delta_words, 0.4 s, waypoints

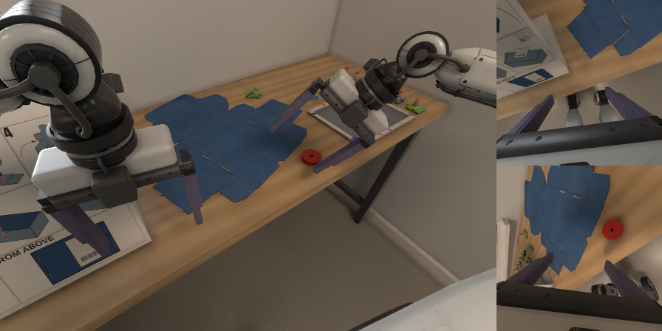R 110 346 398, -59 80 10, 74 59 -33, 128. L -147 327 185, 0 100 0, 93 0 37, 128. Base. Camera 443, 0 71 70, 100 0 0

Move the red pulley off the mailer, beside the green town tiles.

R right 28 down 12 away 8 tipaway 14 ccw 17 tipright 17 L right 0
